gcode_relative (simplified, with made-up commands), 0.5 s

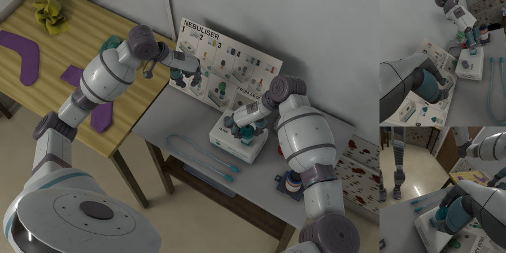R 668 148 944, 0 -1 -100, -74 67 0, 38, tips 22 27 153, 30 84 155, 5 87 155. L 636 410 1007, 0 -1 -100, -82 57 0, 5, tips 21 -40 153, 24 -76 155, 9 -54 93. Base. Camera 170 -289 2220, 26 41 -88, 74 -66 -9

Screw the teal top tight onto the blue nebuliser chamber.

T1 G91 G1 X-0.9 Y1.4 Z-6.3 A-0.3 B-0.4 C-22.2 S22.9
T1 M100 (thumb) 0.2 2.7 -1.3
T1 M100 (index) 0.1 -2.8 -1.4
T1 M100 (middle) 0.8 -3.3 -1.2
T2 G91 G1 X0.0 Y0.0 Z0.0 A0.0 B0.0 C0.0 S4.8
